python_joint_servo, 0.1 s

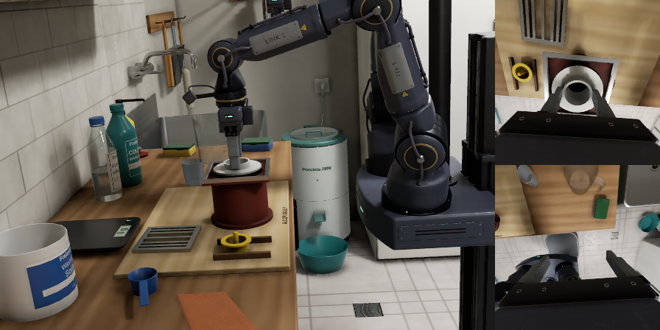R joints -84 14 -86 69 -6 109 -4, 366 -254 363, 0 0 -100, 0 -100 0, 110. L joints -12 19 -10 89 -18 74 8, 467 248 148, 0 0 -100, 0 -100 0, 57. Torso joints 498. Base. Camera 339 1461 491, 8 -96 -28, -99 -6 -8
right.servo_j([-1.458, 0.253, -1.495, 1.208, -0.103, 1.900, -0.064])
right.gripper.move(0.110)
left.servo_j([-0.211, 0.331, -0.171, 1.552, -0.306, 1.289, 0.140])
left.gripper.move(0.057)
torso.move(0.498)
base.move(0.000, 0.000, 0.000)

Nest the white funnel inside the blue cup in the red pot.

left.servo_j([-0.210, 0.336, -0.171, 1.555, -0.306, 1.282, 0.141])
left.gripper.move(0.052)
